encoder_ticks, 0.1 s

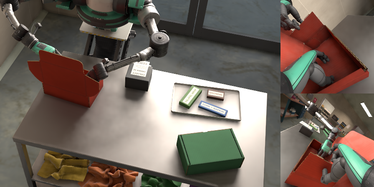R joints 98 58 -82 101 131 -51 -49, 514 -83 139, 7 37 -93, 17 91 38, 33, tips 15 14 109, 16 80 110, 6 43 74, -10 40 66, -21 39 59. L joints 95 36 -88 82 116 -65 -58, 539 55 17, 1 -1 -100, 10 100 -1, 52, tips 15 -14 124, 24 -80 126, 6 -81 126, -10 -41 66, -21 -39 60. Torso joints 202. Base. Camera 1796 602 1474, -67 -14 -73, -25 97 5
3161,2710,1118,3198,3539,1466,1485,33,15,14,109,16,80,110,6,43,74,-10,40,66,-21,39,59,3125,2463,1049,2979,3373,1306,1391,52,15,-14,124,24,-80,126,6,-81,126,-10,-41,66,-21,-39,60,202,0,0,2048

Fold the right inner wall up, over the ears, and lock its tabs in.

3132,2772,1161,3172,3592,1380,1405,33,15,14,109,15,80,111,6,44,75,-10,40,66,-21,39,59,3118,2458,1041,2974,3366,1309,1387,51,15,-16,124,24,-84,125,6,-81,125,-10,-40,65,-21,-39,59,201,0,0,2048
